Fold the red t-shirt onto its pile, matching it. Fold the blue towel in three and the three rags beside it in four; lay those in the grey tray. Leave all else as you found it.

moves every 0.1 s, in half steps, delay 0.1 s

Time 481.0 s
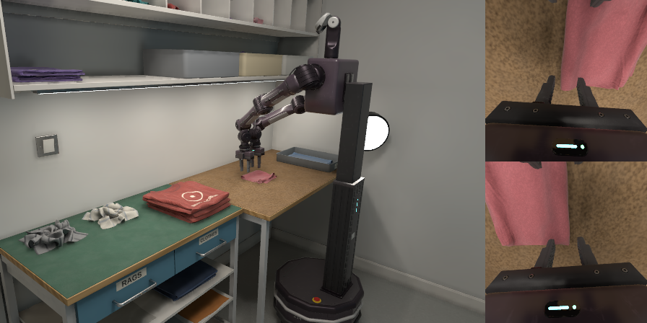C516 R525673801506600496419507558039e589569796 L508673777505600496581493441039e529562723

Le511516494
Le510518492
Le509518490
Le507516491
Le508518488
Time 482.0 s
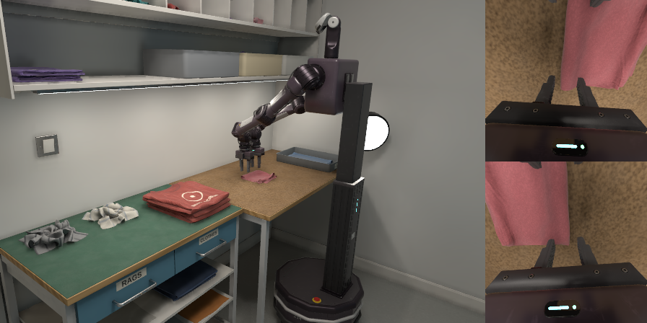C516 R525673801506600496419507558039e589569796 L508673776506600495581493442039e533575713

Le524524489
Le528524489
Le529522491
Le529520493
Le526516496
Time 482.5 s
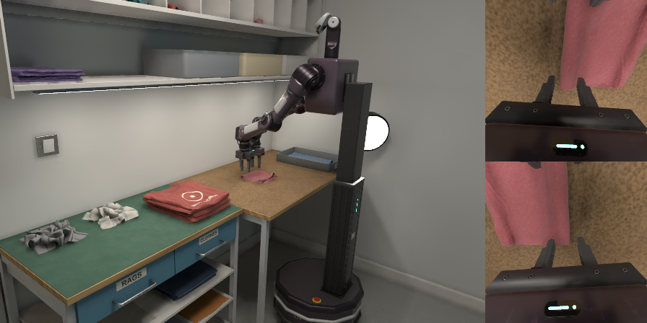C516 R525673801506600496419507558039e589569796 L508673776506600496581493442039e540583708

hold
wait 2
L501498497
hold
L503496497
R506494498e502506506 Le499506503
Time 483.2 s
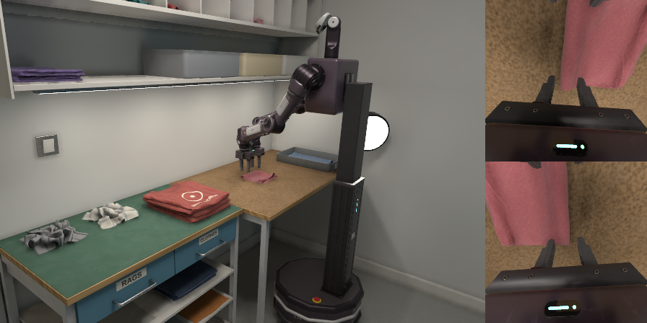C516 R525673801506600496419507558039e589569796 L508673776505600496581493442039e544585707

Re507516512 L502496499e501516502
Re508524514 Le503524501
Re506526515 Le503530501
Re506530515 Le505536502
Re504532516 Le505538502
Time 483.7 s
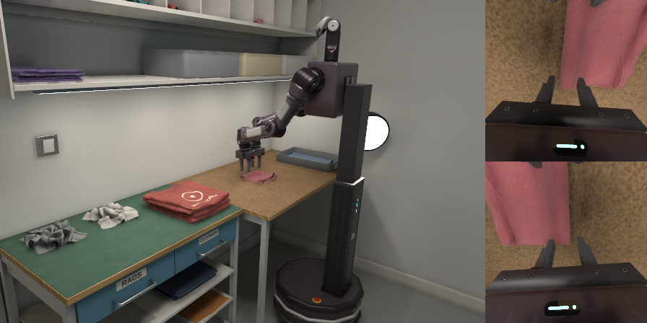C516 R525673801506600496419507558039e592575800 L508673776505600496581493442039e545592706

Re502530512 Le508540505
Re500528511 Le509538507
Re498526507 Le507534508
R502498499e498522505 Le505528509
Re495516504 L501500497e501520508
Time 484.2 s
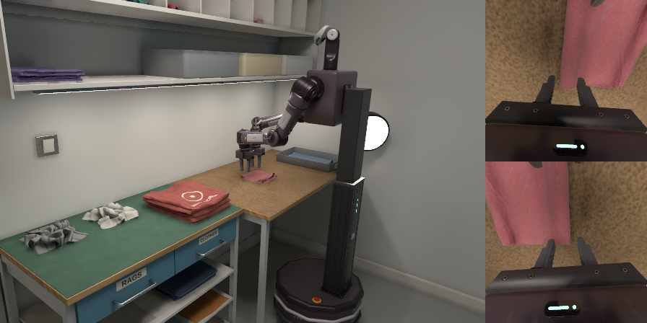C516 R526673801506600496419507558039e594585804 L508673776505600496581493442039e549603706

Le498512507
R503500497500500500500
R503500497
hold
hold
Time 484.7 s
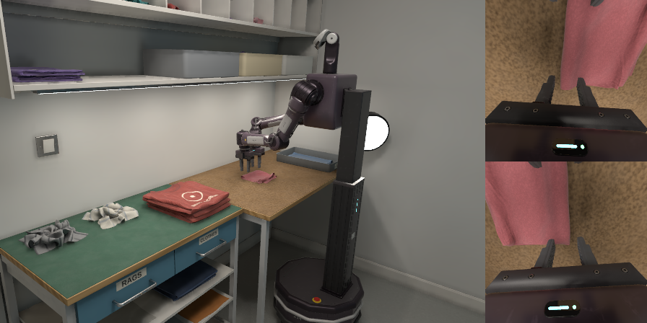C516 R525673801506600496419507558039e595588805 L508673776505600496581493442039e550607707

R504504499 L502504499
R504510499 L504510499
R503516497501500502500 L504516499502500499500
R505520496 L504520500
R506522498 L504520499
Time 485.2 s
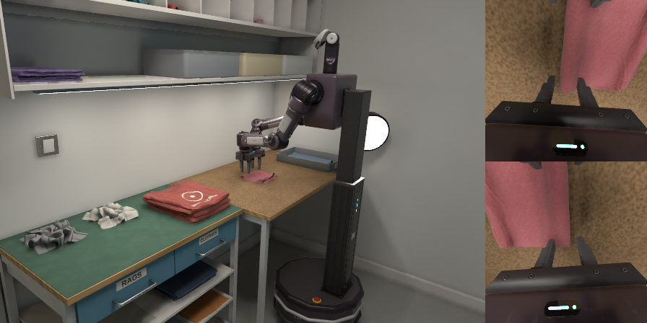C516 R526676800505600496419507558039e595589804 L509676776506600496581493442039e550607706

R504518499 L504518499501500502500
R503514497 L504514499
R503508497 L504508499
R505504496 L504504499
hold
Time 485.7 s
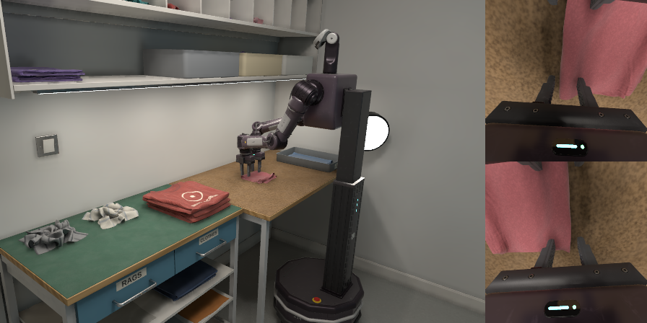C516 R526680800505600496419506558039e595589803 L509680776505600496581494442039e548607705

hold
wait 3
R500500500 L501498502
hold
hold
R502500499
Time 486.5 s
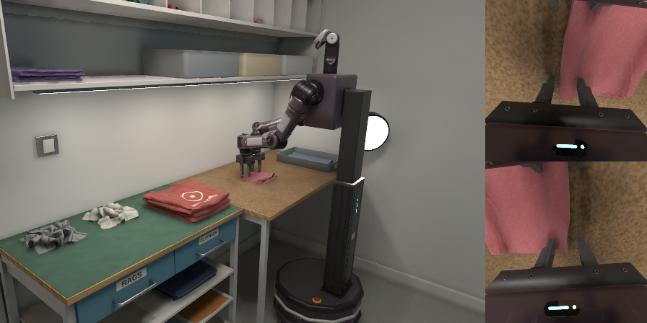C516 R526681800505600496419507559039e594589803 L509681777505600497581494442039e548607705

hold
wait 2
R504500499 L502500499
R506506498 L503508497
R507512497 L502514495
L502514495
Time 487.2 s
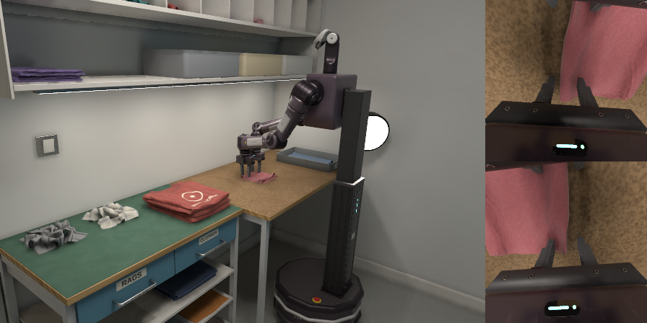C516 R526681800505600496419506559039e594589803 L509682777505600496581494442039e548607705

R506510500 L501512497
R503506503 L501512497
R500500500501500502500 L503514497
R500502500 L503512497
R502506499500500500496 L503510497500500500496
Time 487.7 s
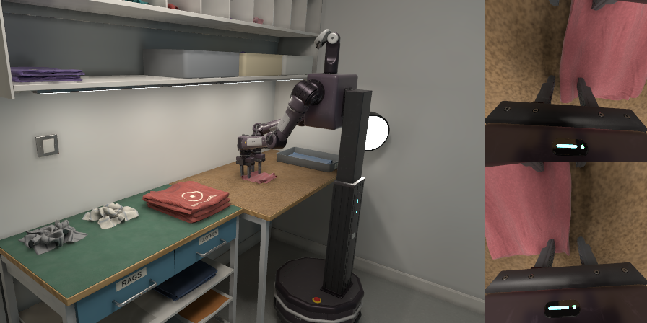C516 R526683800505600496419506559039e595590802 L509683777505600496581493442039e547606706

R503508497 L505508496
R505510496500500500492 L506508493500500500492
R507508495499500498500 L506508493
R507508497499500498494 L508508493499500498492
R507506495499500498500 L506508493499500498494
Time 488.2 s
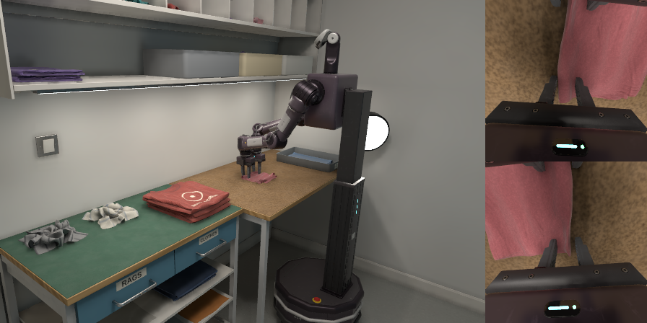C516 R527683799506600496419507558028e594590802 L510683776506600496581493441031e547606706

R507506497499500498495 L507508495499500498492
R507506497499500498500 L507508495499500498500
R507508497499500498495 L505508496499500498494
R509508495 L506508493
R509506495500500500493 L506508493500500500494
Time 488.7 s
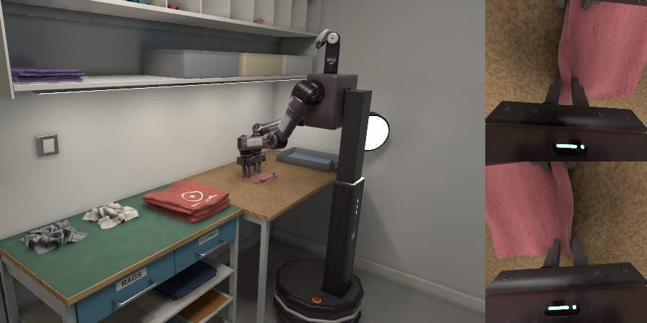C516 R528683799508600495419509558020e593589801 L511683775508600495580490441019e548606706

R511508494 L508508493
R512508493500500500493 L510510492500500500494
R514508492 L510510492
R513508495499500498494 L511508489498500501494
R513508495 L511508489
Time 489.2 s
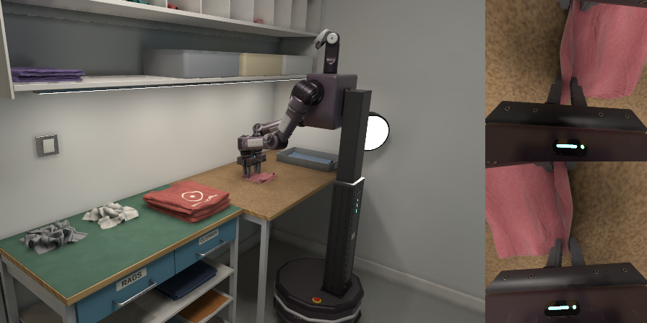C516 R528683798507600495419509558011e595591802 L512683775508600495581491441014e549607705

R514508492 L511508489
R514508492 L511510489
R515508494499500498496 L511508489
R513508495
hold
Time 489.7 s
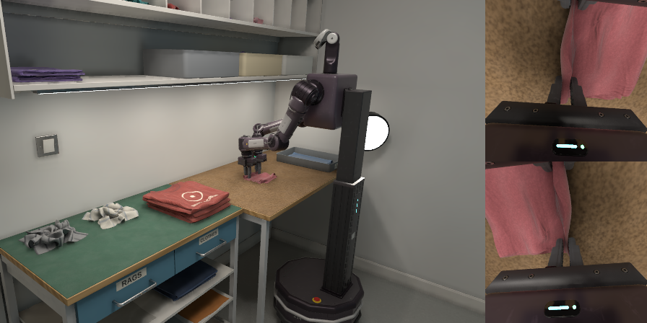C516 R529683797507600494419509559009e596591803 L513683774507600495581491441014e550608704

hold
R509508496500500500496
hold
hold
R511504496 L508504493500500500500
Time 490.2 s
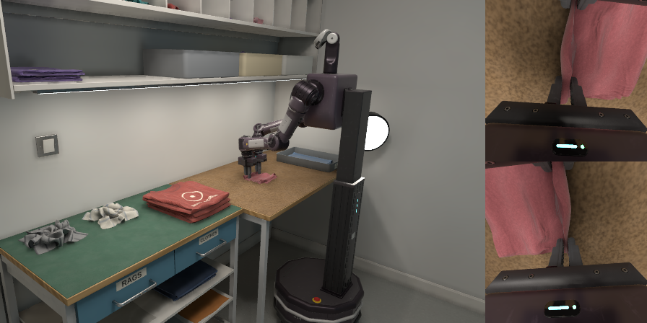C516 R529683797507600494420509559008e597592803 L513683774507600495581491441014e550608704

R513498495502498499497 L508496493
R512488493503498501497 L508486493501500502500
R512478493503500501500 L508476493501500504500
R512470493503500503500 L509468495502500506500
R511466494504498505497 L509466495504498505495
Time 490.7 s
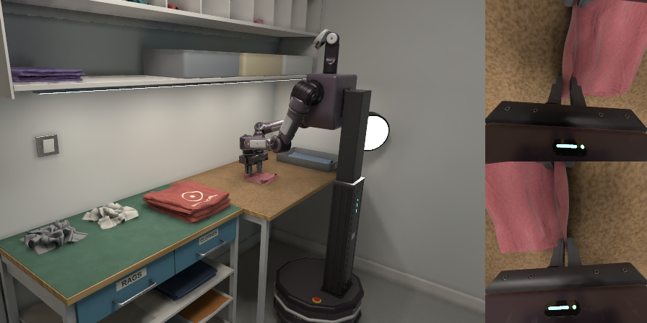C516 R531679796506600496419507558005e600593804 L514679773505600496581493441013e553610702

R509466495507500508500 L509466495505500509500
R505466496509500512500 L507466495507500512500
R505466496509500514500 L505466496509500512500
R507466495509500514500 L505466496509500512500
R505466496509500514500e520500520 L507466495509500514500
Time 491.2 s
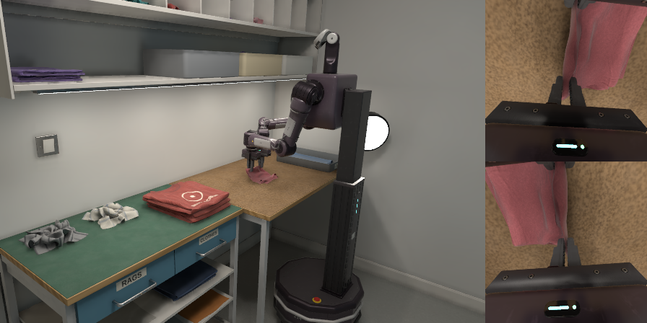C516 R533670795496600504419495558005e607595809 L516670772496600503581505442012e559613697

R505466496509500512500e514492525 L507468495509500514500
R505468496509500512500e511488524 L505470496509500512500
R505474496506500511500e510488520 L503474497508500510500
R503482497505500507500e506490515 L503482497505500507500
R501488497504500505500e500490511 L503488497501500504500
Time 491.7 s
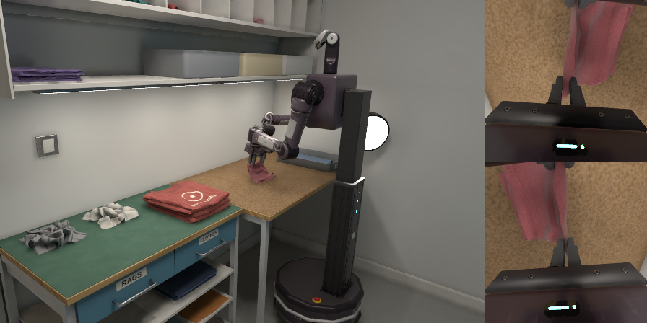C516 R534662795485598511420482557005e612594815 L517662771485598511580518443012e561616689

R502494499 L501494497501500502500
hold
hold
hold
R501492497503498503500 L502490499503500503500
R500482500505498507500e500490511 L500482500505500507500
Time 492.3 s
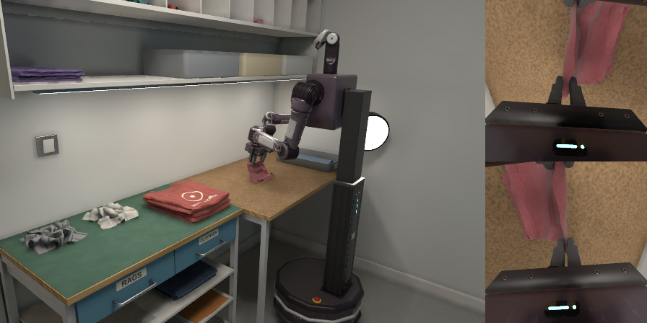C516 R534661795484598512420480557005e613593816 L517661771484598511580520443012e561616688

R498472501506500511500e504488516 L498472501506500511500
R496464501509502514500 L496466501509500514500
R496460501512500515500 L496460501512500515500
R494454502513500517500 L496456501513500517500
R494452502511500517500 L494452502511500517500
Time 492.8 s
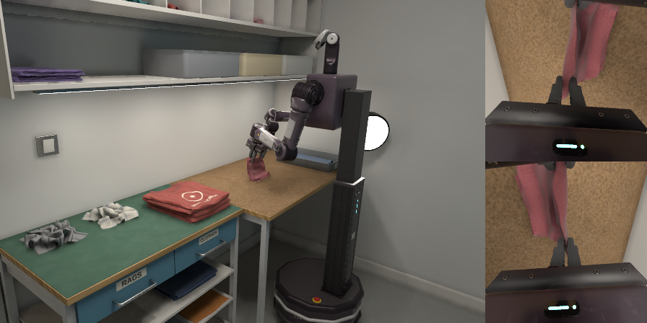C516 R533653795474595519423468555005e615591819 L516653772474595519577532445012e558616682

R493454503511500517500 L493454505513502517500
R487460505513504517500 L486462508513504517500
R479468506513506517500 L473468508512506515500
R472472504512508515500 L465472509511508513500
R470474505512510515500 L462474512511510513500
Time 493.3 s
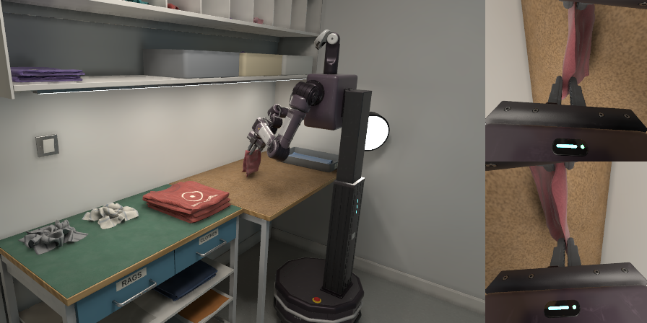C516 R529642796460587530431450552005e616590821 L512642774460587530569550448012e546612674

R470474505514510514500 L461474515512510515500
R472474504512510515500 L463476514512510515500
R472474504512510515500 L464476512512512515500
R472474506512510515500e490500491 L464474512512512515500
R470476505511510513500e490500491 L462476512513510512500
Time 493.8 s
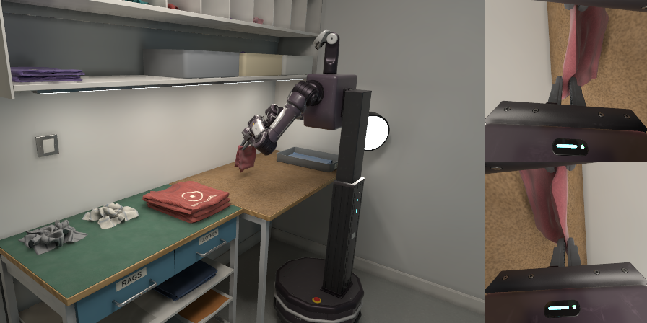C516 R520636798453577544443436551005e610589818 L501636778453577543556564448012e529601666

R472478504511510511500 L463478514512510510500
R471478507511510511500 L463480514510510509500
R471478507511510511500 L463480514510510509500
R471480507511510511500 L464480513510510509500
R470480505511510511500 L464480513510510509500
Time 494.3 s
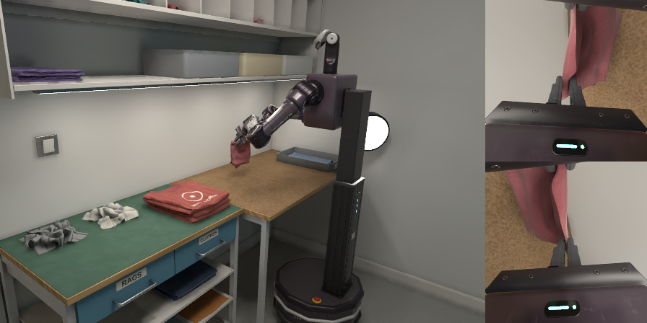C516 R511630801451567556455425549005e605588816 L490630782451567556545574450012e522592662

R470480505512510508500 L464482513511510511500
R472480504510510509500 L464480513512512508500
R472484504507510508500 L463484514509512507500
R471488507507510506500 L463488514506510504500
R469490508506510504500 L463492516505510502500
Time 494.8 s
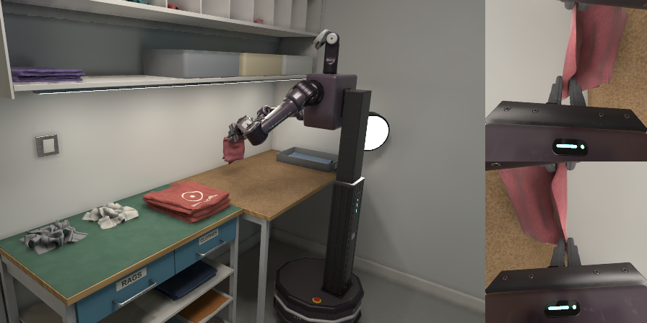C516 R502626802452557567466418546004e596582813 L479626786452557567533582454012e519589660

R469490508503510503500 L463492516505510502500
R470492505503510503500 L465492515504510505500
R472492504503510503500 L465490515504510505500
R476492505503510503500 L469490514503510503500
R481492505503508503500 L475492512503508501500
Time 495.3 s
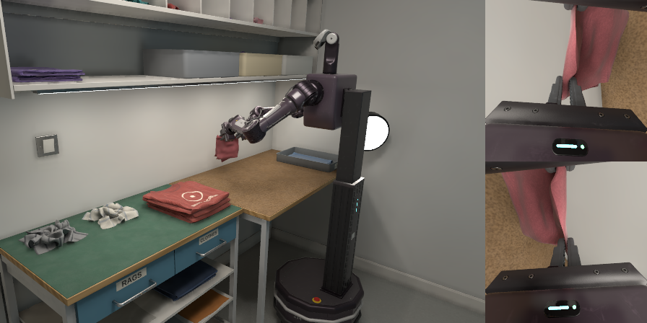C516 R493624804458553574473415545004e587578806 L468624790457553574527585455012e516587663

R486494503503504503500 L484494508503506501500
R493494503503502501500 L491494504
R499496503 L498498501
L503498501
hold
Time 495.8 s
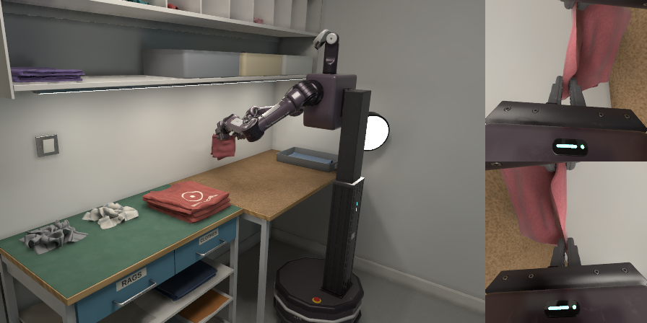C516 R488623805461550577476414544004e583575802 L463623792461551577524586455012e515586666

hold
hold
hold
hold
L503498501
